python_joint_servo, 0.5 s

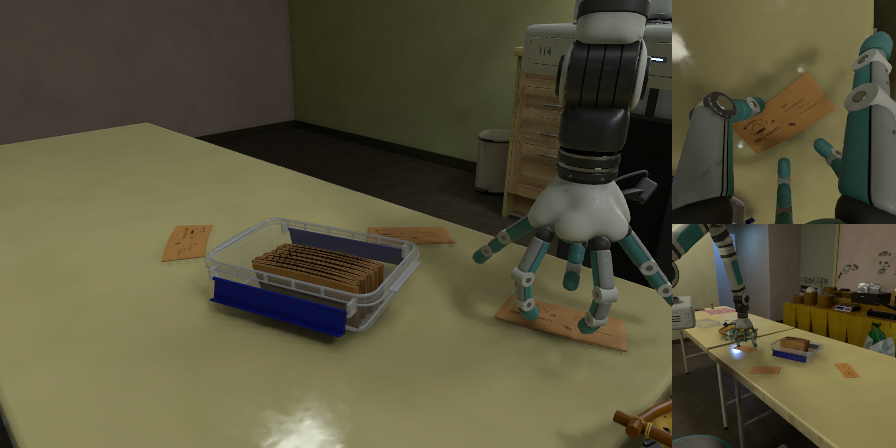R joints -36 43 119 0 18 3, 411 259 37, 0 0 -100, 83 56 0, 81, tips 0 -48 147, 109 -35 132, 28 39 147, -29 40 147, -111 -36 130. Torso joints 712. Camera 875 628 357, -39 -84 -38, -90 43 -3
arm.servo_j([-0.635, 0.749, 2.072, -0.008, 0.317, 0.049])
arm.gripper.move(0.081)
arm.move_thumb(0.000, -0.048, 0.147)
arm.move_index(0.109, -0.035, 0.132)
arm.move_middle(0.028, 0.039, 0.147)
arm.move_ring(-0.029, 0.040, 0.147)
arm.move_little(-0.111, -0.036, 0.130)
torso.move(0.712)

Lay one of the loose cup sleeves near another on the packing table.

arm.servo_j([-0.635, 0.791, 2.055, -0.008, 0.292, 0.050])
arm.move_index(0.113, -0.036, 0.129)
arm.move_little(-0.113, -0.037, 0.129)
